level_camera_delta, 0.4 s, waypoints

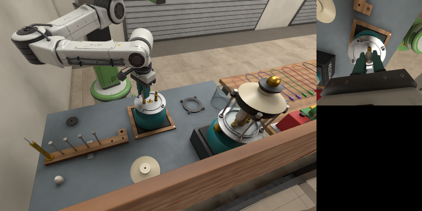R -46 444 466, 0 100 1, -75 0 66, 23. Base. Camera 637, 3 75 67, 100 -4 0

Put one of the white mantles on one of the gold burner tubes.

R500501500500500500515 B500500500
